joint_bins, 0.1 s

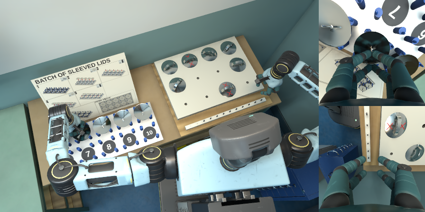R joints 60 74 -56 121 85 -98 30, 401 -301 1007, 0 0 -100, 97 26 0, 25, tips 19 -21 131, 19 21 131, -19 20 131, -19 -21 131. L joints 52 101 -78 92 97 -64 -56, 320 586 893, 0 -1 -100, -71 71 0, 0, tips 19 7 130, 19 -8 131, -19 -5 130, -19 5 130. Torso joints 733. Base. Camera -45 227 2057, 36 -3 -93, -10 -100 0

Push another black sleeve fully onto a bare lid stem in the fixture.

128 128 128 128 128 128 128 58 128 128 128 128 128 128 128 128 128 128 128 128 128 127 127 126 128 129 127 0 128 128 128 128 128 128 128 128 128 128 128 128 128 128 128 128
